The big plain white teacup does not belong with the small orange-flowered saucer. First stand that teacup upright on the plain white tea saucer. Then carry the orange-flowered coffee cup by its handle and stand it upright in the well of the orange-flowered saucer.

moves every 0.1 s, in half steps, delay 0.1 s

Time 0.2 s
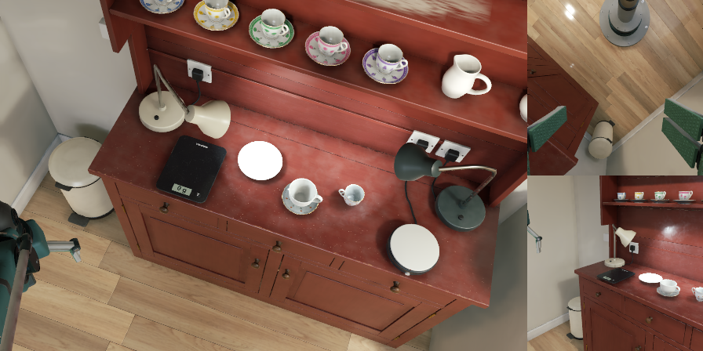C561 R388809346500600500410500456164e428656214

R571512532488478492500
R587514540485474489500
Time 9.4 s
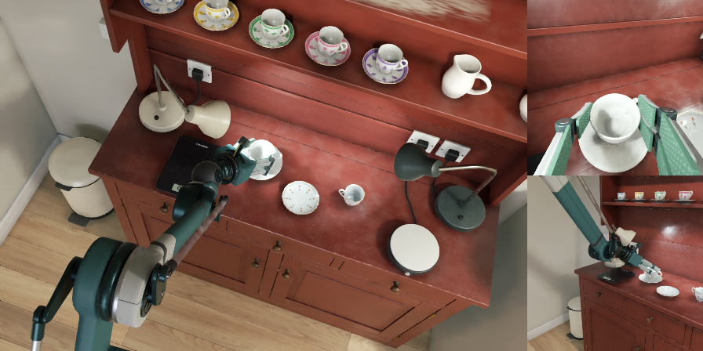C561 R526851461554557562576500435084e458700307

hold
R500502500
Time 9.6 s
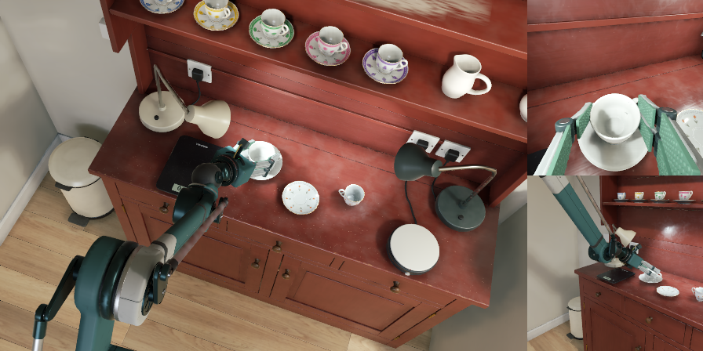C561 R526852460553557563576500435084e458701308

hold
hold
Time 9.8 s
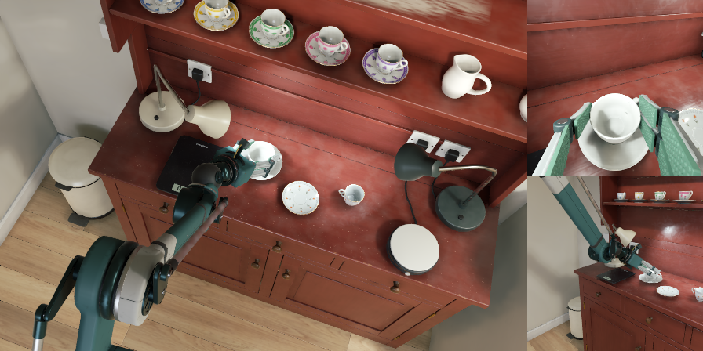C561 R526853460553557562576500435097e458701308

hold
hold
